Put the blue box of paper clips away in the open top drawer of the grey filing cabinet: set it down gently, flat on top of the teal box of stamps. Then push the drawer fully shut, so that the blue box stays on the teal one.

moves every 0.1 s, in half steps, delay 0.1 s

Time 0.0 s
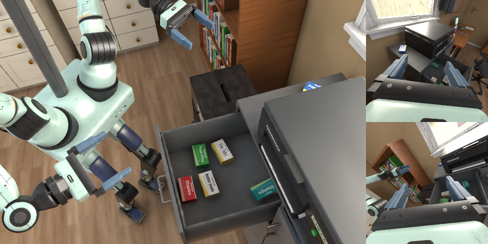C555 R447652339578508563556536426094e363602348 L500652436572529437433505426094e401619519

hold
L507500499
L517500497501500501500
L538500493503498506500
L564502491506496509500
L591502487507496513500
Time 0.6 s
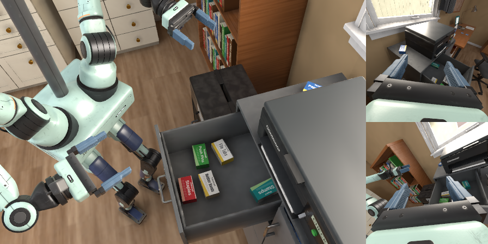C555 R447652339578508563556536426094e363602348 L504652436572530437433505426094e405616517

L615502483508494514500
L633502481510494516500
L640502480510492516500
L644504479511492517500
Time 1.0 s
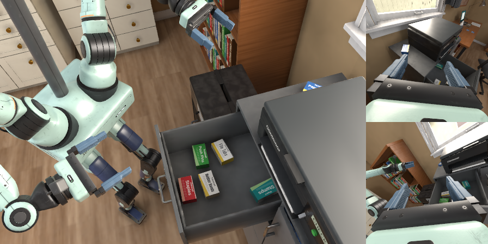C555 R447652339578508563556536426094e363602348 L521652433570539441435503424094e421607503

L644504479511492517500
L643510480511492517500
L643514480511492517500
L642524481510492516500
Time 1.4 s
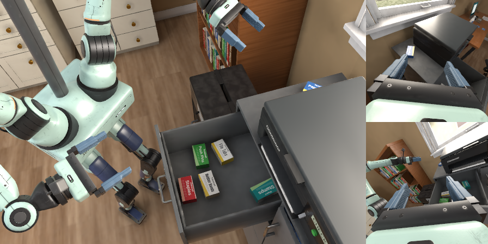C555 R447652339578508562556536425094e363602348 L541653430569548445437501422094e434602487

L639534478511492514496
L633554478511492514500
L627572478508494514497
L619590484508494514500
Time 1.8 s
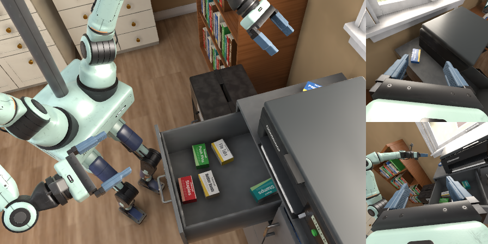C555 R447652339578508562556536426094e363602348 L565659426566558452441501420087e456609453

L609602485507494513500
L593608489506494511500
L576604492504494510497
L558586496
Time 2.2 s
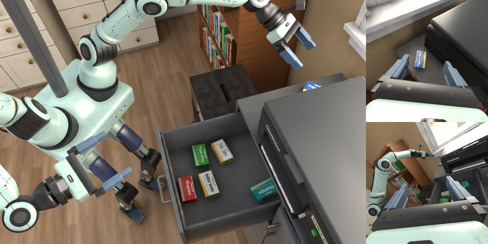C555 R447652339578508562556536426094e363602348 L580672423563564456442501418087e469623445

L537562497501498504500
L523538500
L511522500501498501500
L507512499
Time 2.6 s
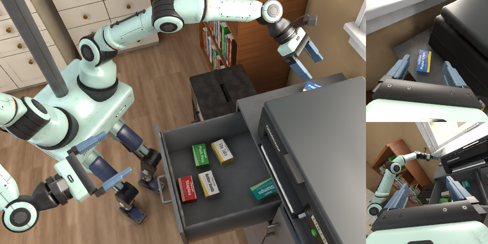C555 R447652339578508563556536426094e363602348 L587683422562567458444500417084e477635444

hold
L501502501500500500500
hold
hold
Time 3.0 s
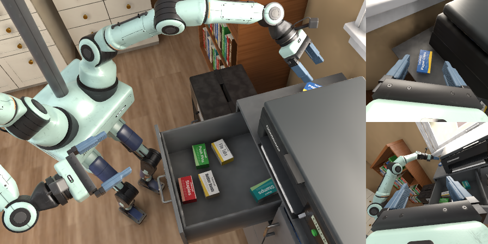C555 R447652339578508563556536426094e363602348 L588685422562567459444500417084e478637443

L500500500
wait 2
L503510497500500500497
L507520496
L514542492500500500497
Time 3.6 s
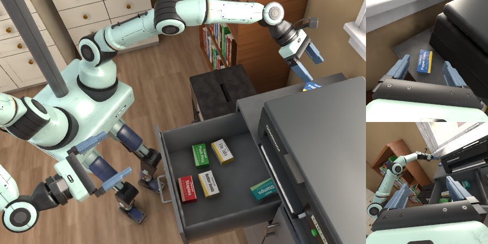C555 R447652339578508563556536426094e363602348 L588685422562567458444500417081e478637444

L521562487
L524576487500500500497
L524582487
L518576490
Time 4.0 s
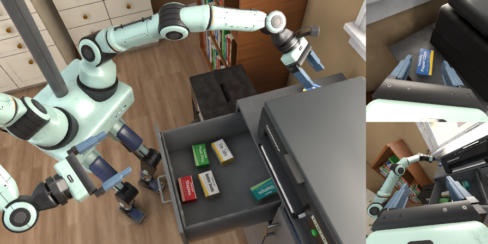C555 R447652339578508563556536426094e363602348 L591693420561567458444500417075e481643443

L511566494
L506554497
L501540499
L501528499500500500497
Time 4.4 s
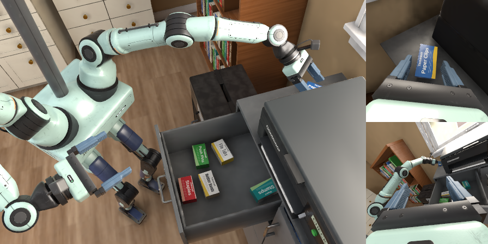C555 R447652339578508563556536426094e363602348 L593705419561567458444500417075e484652443

L500514500500500500497
hold
L500500500500500500497
hold
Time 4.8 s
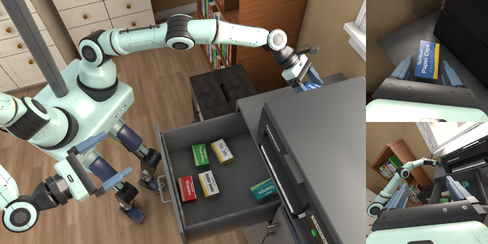C555 R447652339578508563556536426094e363602348 L593707419561567458444500417069e484652443

L500500500500500500497
hold
L500500500500500500497
hold
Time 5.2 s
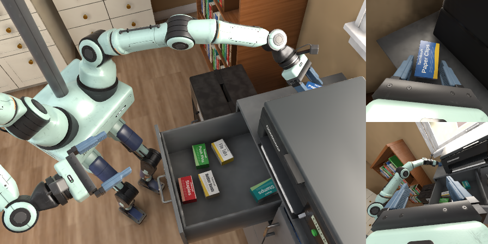C555 R447652339578508563556536426094e363602348 L593707419561567458444500417063e484652443

L500500500500500500497
hold
L500500500500500500497
hold
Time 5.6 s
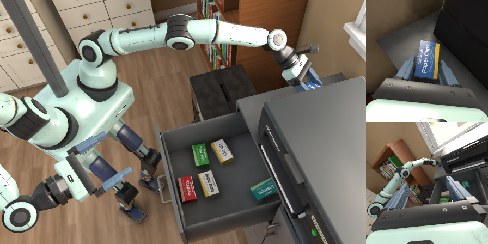C555 R447652339578508563556536426094e363602348 L593707419561567458444500417060e484652443

L500500500500500500497
hold
L500500500500500500497
hold
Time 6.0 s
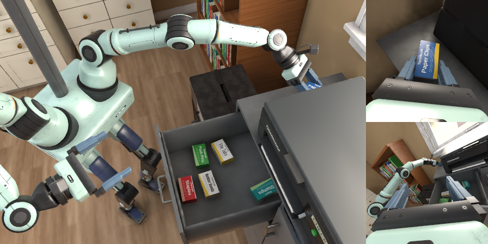C555 R447652339578508563556536426094e363602348 L593707419561567458444500417054e484652444

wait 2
L500488500
L499474499
L493448499500498500500e487468487
L483428497500496500500
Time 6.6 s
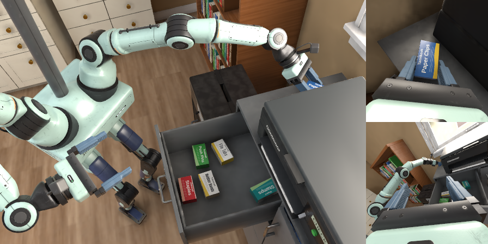C555 R447652339578508563556536426094e363602348 L593704419561567458444500417053e483651443

L459420495500490500500
L432428494500484500500
L401446491500476500500
L377468489500470500500
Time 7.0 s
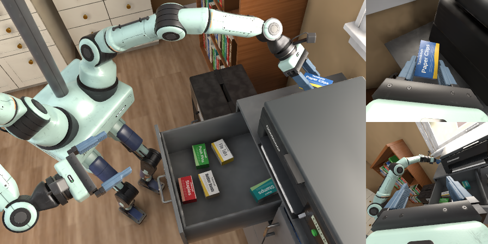C555 R447652339578508563556536426094e363602348 L587694418564567462449500414053e478640440

L360484486501466501500
L352492486501464501500
L347494487501464501500
L347496487501464501500
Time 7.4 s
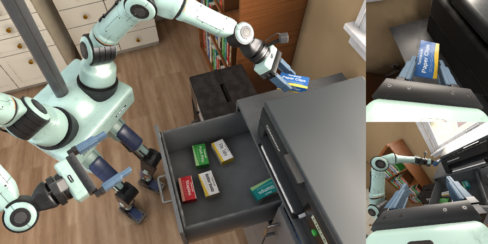C555 R447652339578508563556536426094e363602348 L563690416571566475467500406053e457613439

L349498486501464501500
L350504479501464501500e414444518
L355512469501464501500e426458508
L362522459501462501500
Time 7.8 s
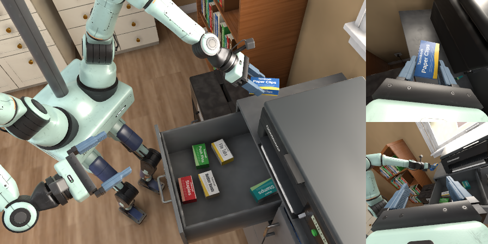C555 R447652339578508563556536426094e363602348 L540689413574567489486500401053e443603443

L373536442501462501500
L389548427501464499500
L412564410501466499500
L433574400501470499500
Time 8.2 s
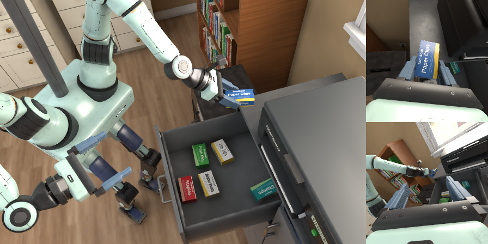C555 R447652339578508563556536426094e363602348 L523695405574567502503500400053e438602437

L457584391500474500500
L474590391500480500500
L488588397501484501500
L495580407499488501500
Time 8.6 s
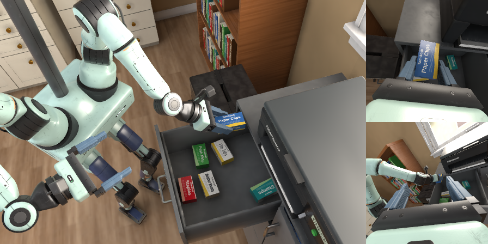C555 R447652339578508563556536426094e363602348 L516709387574566513518500402053e435614412

L499560431499490501500
L499542453
L500524475
L500512486
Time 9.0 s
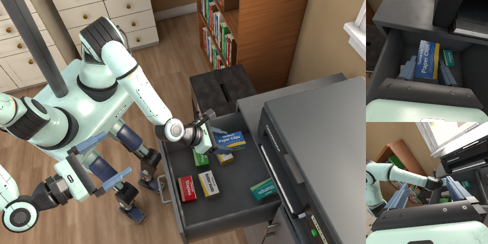C555 R447652339578508563556536426094e363602348 L516717378573567517522500402053e437623404

L500506492500500500500
hold
hold
hold
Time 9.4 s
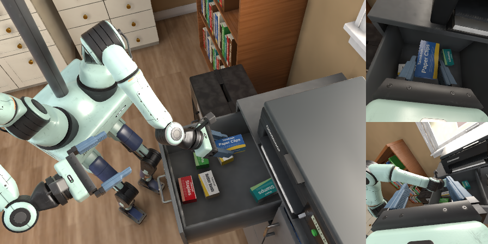C555 R447652339578508563556536426094e363602348 L516718377572567517522500402053e437624403

hold
L506504494
L514512486
L529526472
L543540455
L560556438
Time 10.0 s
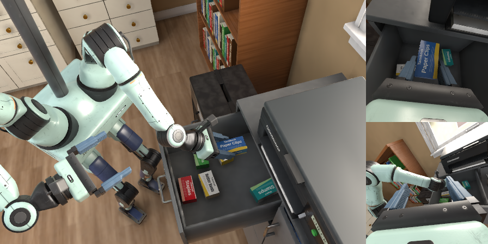C555 R447652339578508563556536426094e363602348 L518720374572567517522500402053e440628401

L570566426
L576572420
L576572420499502499500
L567566431
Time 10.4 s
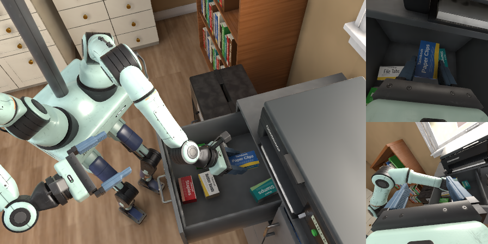C555 R447652339578508563556536426094e363602348 L527728364572567517522501403053e446641397

L556556445
L547548462
L540540475
L537540483
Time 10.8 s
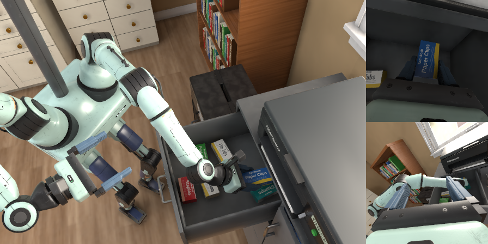C555 R447652339578508563556536426094e363602348 L537739354573567516522500402053e454663395

L535538490
L531536495
L527528499
L517518500
